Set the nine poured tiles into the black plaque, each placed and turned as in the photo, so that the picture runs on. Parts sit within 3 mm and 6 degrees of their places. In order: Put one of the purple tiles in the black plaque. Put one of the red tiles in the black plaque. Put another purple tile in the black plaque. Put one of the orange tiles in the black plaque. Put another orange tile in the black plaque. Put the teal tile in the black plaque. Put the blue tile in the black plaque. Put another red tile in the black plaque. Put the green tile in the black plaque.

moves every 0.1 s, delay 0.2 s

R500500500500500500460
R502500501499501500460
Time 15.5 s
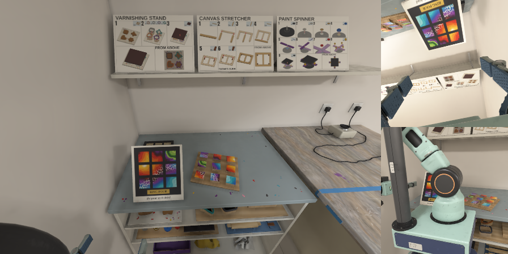C532 R456612293507507600400501507138e478527247

R505501502498504500460
R513502506496510501460
R522504511492518501460
R531505515489524502470
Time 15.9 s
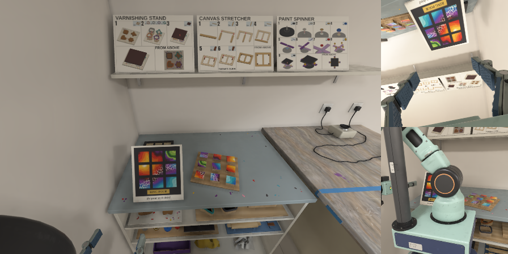C532 R457612294511509599401501511105e479527247

R535506517487527504500
R537506517487529506500
R537506517487529508500
R537506517488529509500
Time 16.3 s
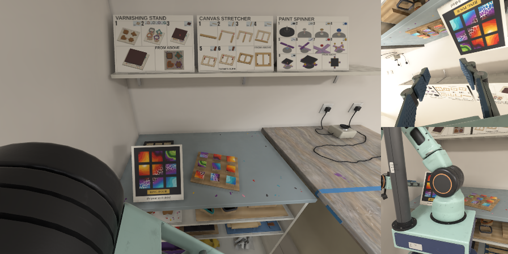C532 R469614300540524588409502541068e483523256

R536506516489528510500
R536507516490528512500
R536506516492528513500
R536506517493528514500
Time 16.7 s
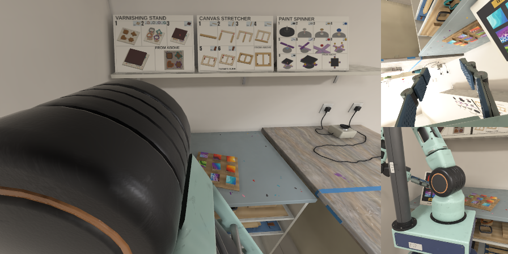C532 R487617308570548553439502579068e493517267

R535506517494528515500
R534506517496527515500
R535506517498527516500
R534506516500527516500
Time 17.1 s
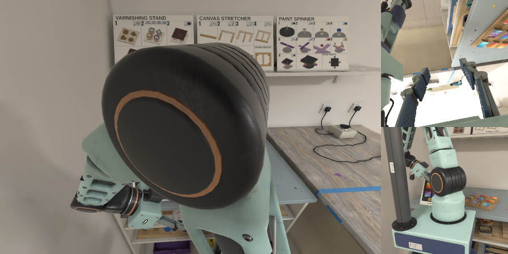C532 R503620316572567516477502597068e506512274

R534506517502528517500
R534506518504527517500
R534505518505527516500
R534505518507527515500
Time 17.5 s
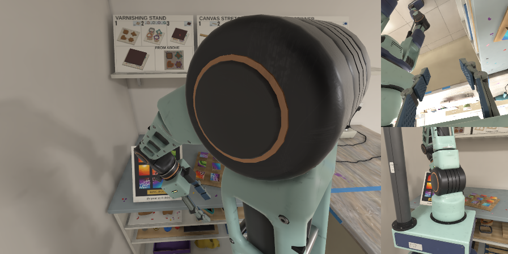C532 R518623324554584489518501598068e518509276

R533506519509527514500
R533506519510527513500
R534505519511527512500
R534505519513527511500
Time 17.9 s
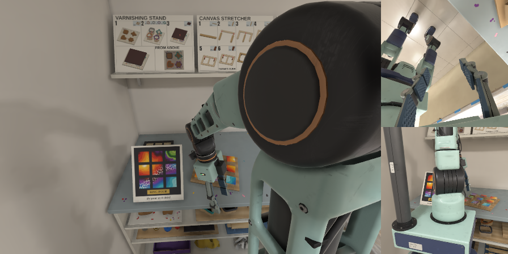C532 R533625332526595482557501583068e528508275

R534505518514527510500
R534505519515527508500
R534505520516527506500
R534505520516527505500
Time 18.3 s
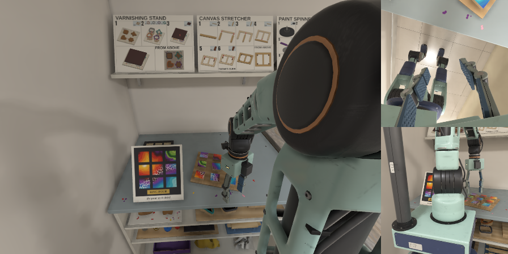C532 R548628340503600494585500552068e534507274

R534505519516527504500
R533505518515526502500
R530504516514525501500
R524503513512520500500
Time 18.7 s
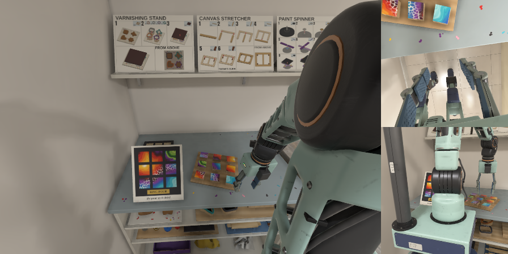C532 R563630349498598518599500514068e537507273

R517503509508514499500
R511502506505509499500
R505501503503505499500
hold
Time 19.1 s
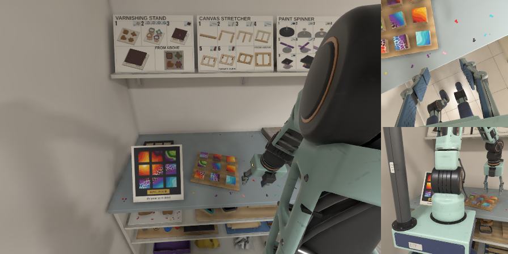C532 R573631354504595532599500486068e538507274

hold
hold
R500500501
B503504500
B508510500
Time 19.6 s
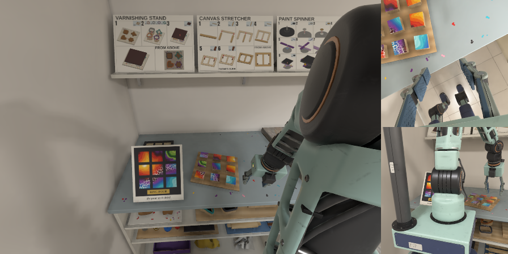C532 R574631354506594534599500484068e538507274

B513517500
B517522499
B521527499
B524531499
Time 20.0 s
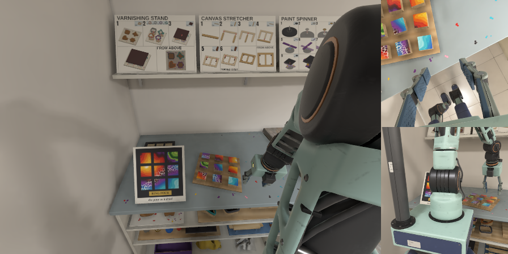C532 R574631355505594534599500484068e538507274

B525533499
B526535499
B526534500
B525532500
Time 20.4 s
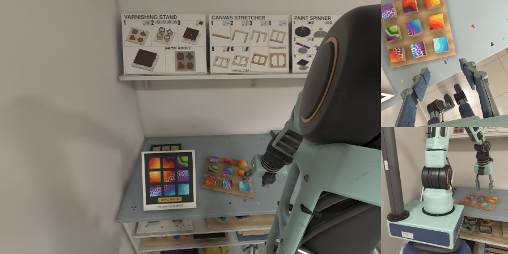C532 R574631354506594534599500484068e536507275

B523529499
B520526499
B516521499
B512515500
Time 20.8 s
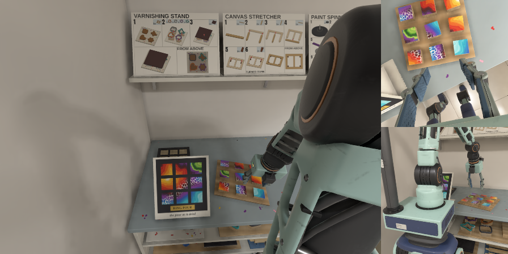C532 R574631354506594534599500484068e538507274

B507508500
hold
hold
hold
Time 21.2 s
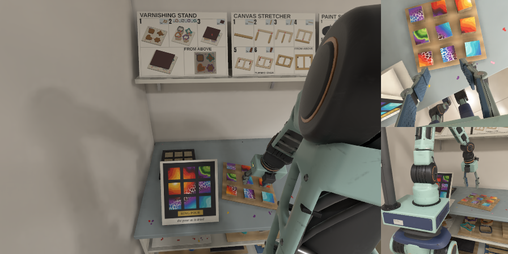C532 R574631354506594534599500484068e538507274

hold
hold
R501503502
R502508504
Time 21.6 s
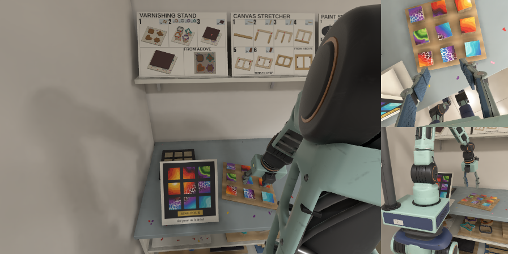C532 R574631354506594534599500484068e538507274

R505519510499500500500
R508530515498501500500
R509537518498501500500
R509537518
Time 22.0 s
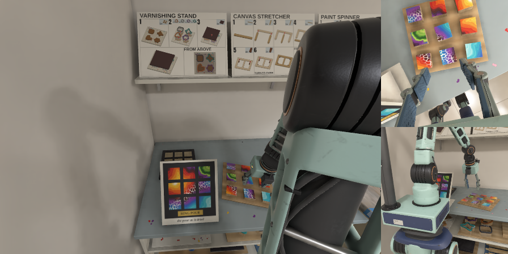C532 R575635357506594533599500484068e538508281

R507530514499500500500
R504522509
R502513505
R501506503
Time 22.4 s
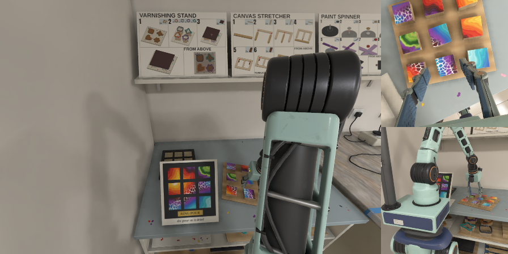C532 R578652365505595530599500483068e541516299

R500501501
hold
hold
hold
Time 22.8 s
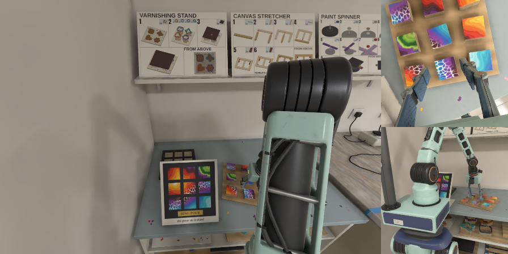C532 R579654366506595530599500483068e544518303

R501504500
R501509500
R500516500501501501500
R500521499
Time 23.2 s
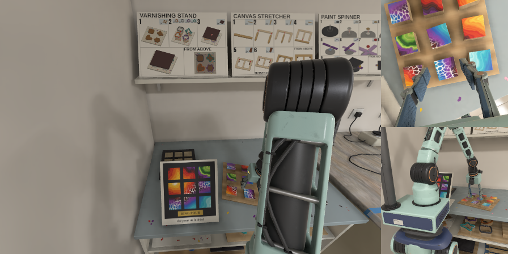C532 R579655366506595531599500483068e544518303

R501521499
R500516500
R499509500
R500504500
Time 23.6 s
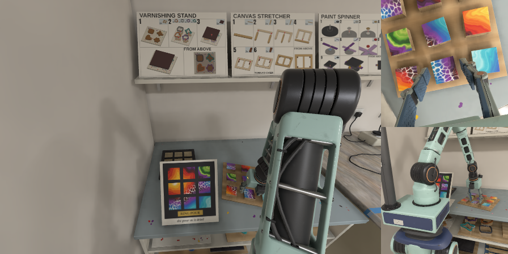C532 R579664366505595531598501482068e552521306

R500502500
hold
hold
hold
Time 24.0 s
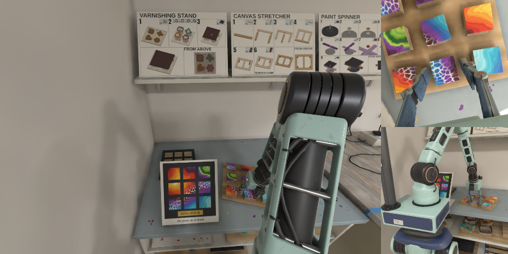C532 R579666366505595531598501482068e555523307

R499500500500500500460
R500500500500500500460
R500500500500500500460
R500500500500500500460
R500500500500500500490
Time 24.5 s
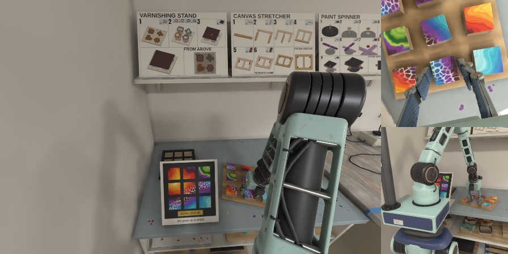C532 R579666366505595531598501482059e555523307

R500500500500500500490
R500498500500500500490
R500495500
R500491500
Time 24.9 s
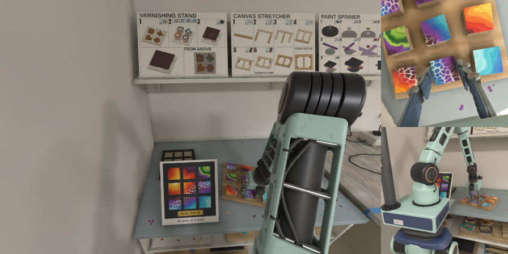C532 R579666366505595531598501482050e555523307

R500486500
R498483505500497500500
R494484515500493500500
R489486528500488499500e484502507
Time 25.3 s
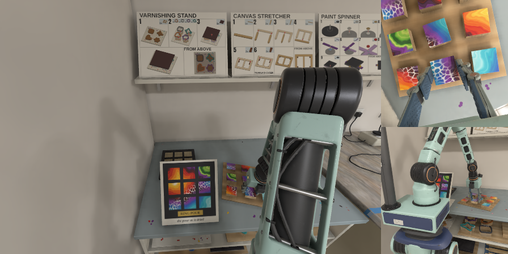C532 R579661366505595532598501483051e551521306

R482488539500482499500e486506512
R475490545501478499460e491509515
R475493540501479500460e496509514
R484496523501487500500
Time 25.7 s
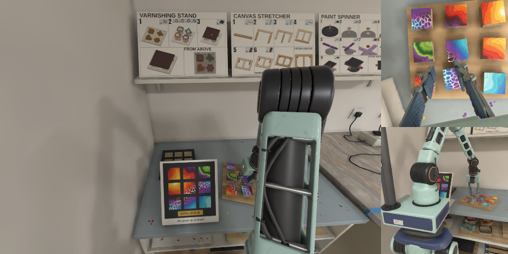C532 R574655377500595532600500501041e545521308

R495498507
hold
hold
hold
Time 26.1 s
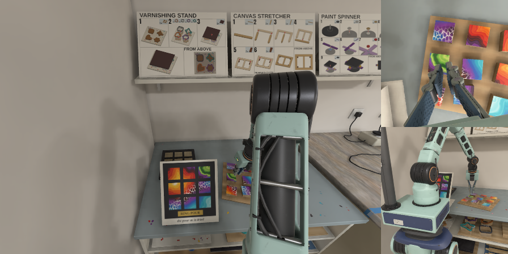C532 R567653387494595532598499520010e543524312

R501499498500501500540
R504498494500503500540
R509497485499508500540
R514498476499512500540
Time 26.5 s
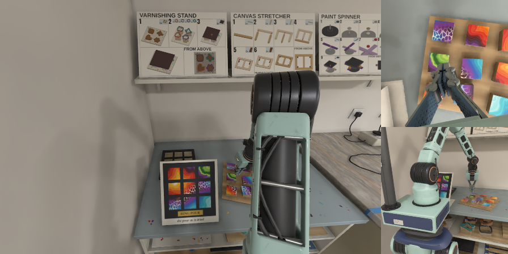C532 R567653387494595532598499519003e543523311

R516499472499514500540
R517502472499514500528
R514504476499512500500
R510505483499509500500
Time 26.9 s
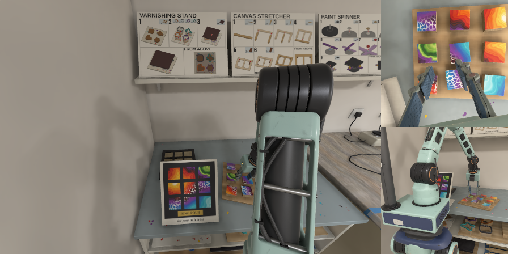C532 R573652378499595532600500504049e543520307

R505505491499505500500
R502504496
hold
hold
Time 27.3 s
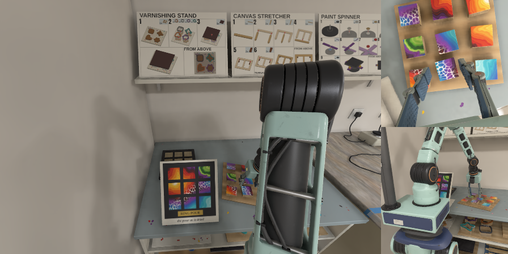C532 R577654370503595531599500490062e544519305

hold
R500504500
R501509500
R501516499501499501500
R501520499
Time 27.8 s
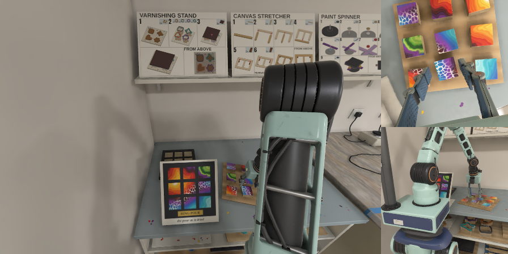C532 R577655370503595530599500490062e544519305

R500519499
R499515500
R499510499
R501505500
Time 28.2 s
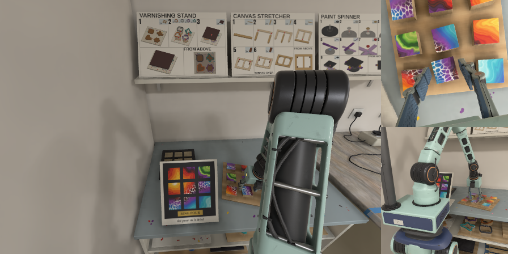C532 R577662370502595531600501491062e551522309

R500502500
hold
hold
hold
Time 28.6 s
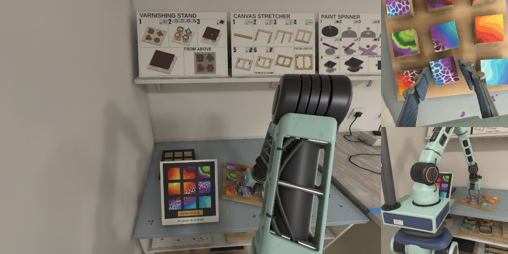C532 R578666370502595531600501491062e554524310

R500500500500500500460
R500500500500500500460
R500500500500500500460
R500500500500500500460
R500500500500500500490
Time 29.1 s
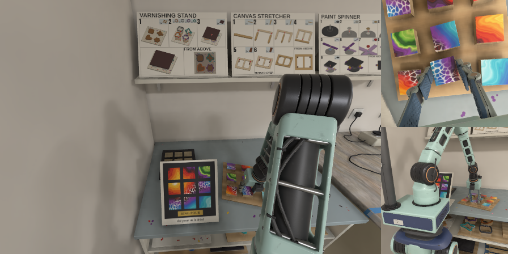C532 R577666370502595532600501491051e554524310

R500500500500500500490
R500498500500500500490
R500496500
R500491500
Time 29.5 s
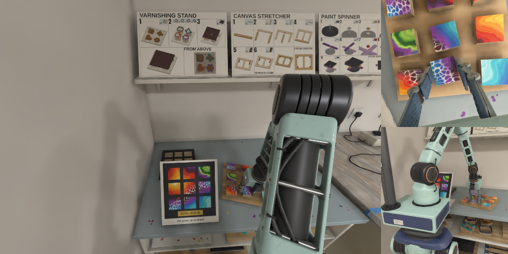C532 R577666370502595532600501491050e554524310

R500486500
R497483504500497500500
R492483512500493499500
R485485523501488499500
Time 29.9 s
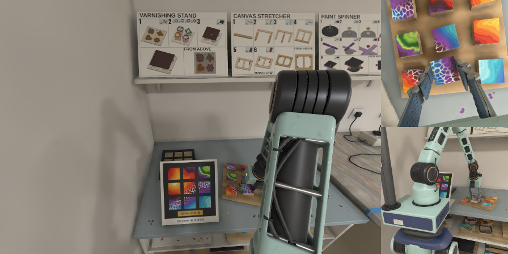C532 R577662370502595532600501491050e551522308

R477487534501482499500e488504508
R471489539501477500500e490507513
R466490542501474500500e494509515
R462492541502473500500e497511515
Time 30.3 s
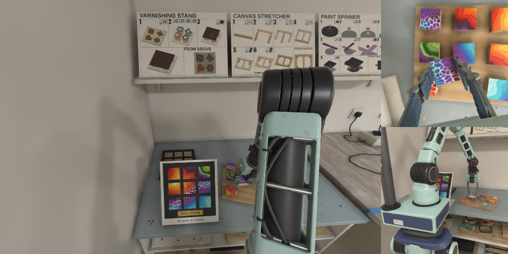C532 R569655381496595532599500513050e545521309

R460494539502474500500
R456495536502474500500
R454495533502473500500
R452496529503474500500
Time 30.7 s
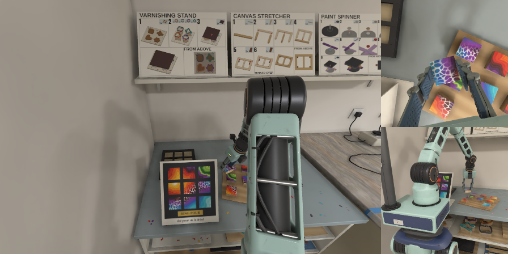C532 R553651398484594529586499551050e542526316

R449496526503475500500
R447497521502475501500
R446498516502476501500
R443499512502477501500
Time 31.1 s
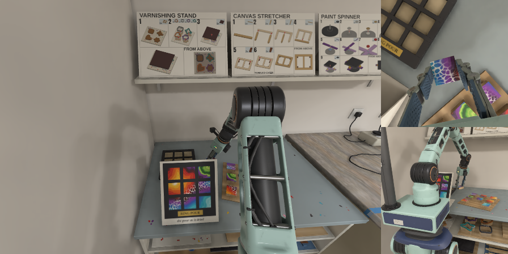C532 R534650409476594524563497577050e539532323

R442500507502478501500
R441501503502480501500e481512510
R442502499502481501500e479511508
R443503494501482501500
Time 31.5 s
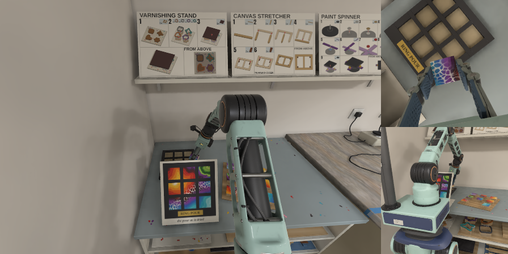C532 R510649414468593516533495594050e534539328

R448504492501485501500
R453505490501487501500
R460506490501490501500
R471507492501493501500
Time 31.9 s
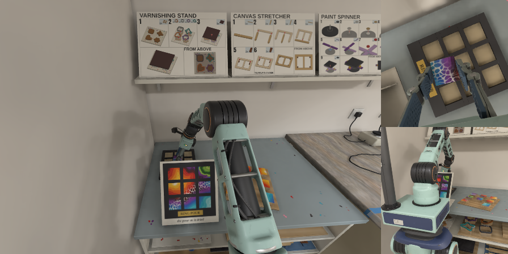C532 R485651413464593508507494600050e525544331

R481507495501495501500
R490506497
R496504498
R499502499
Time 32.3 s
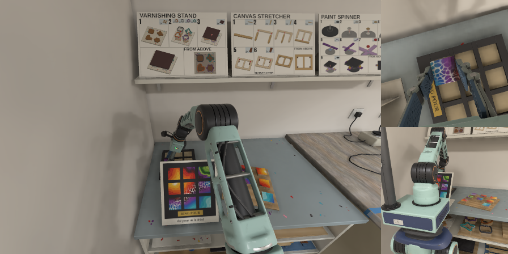C532 R471654409462592505494492600050e520546332

hold
hold
hold
R500503499500499500500
R499506499
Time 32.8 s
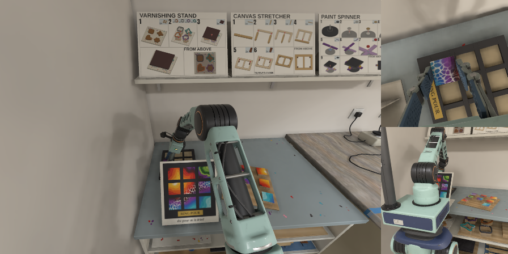C532 R470655409462592505494492600050e520547333

R498510499500499500500
R497513499
R498515499
R500514499
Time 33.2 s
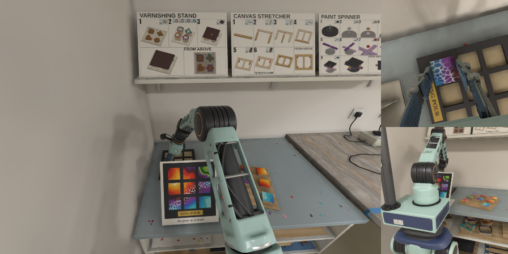C532 R470657408462592504493492599050e520548333

R501509499
R500504500
R501502499
R503501498
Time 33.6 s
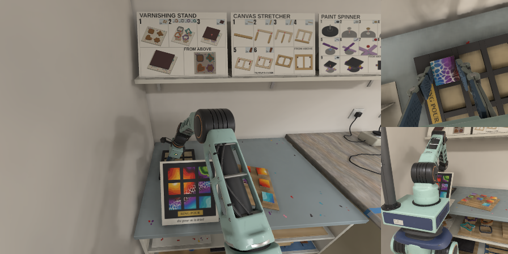C532 R469663408462592504493492599050e519551335

R502502499498500497500
R500504501496500495500
R499506502495499494500
R499505502496500495500
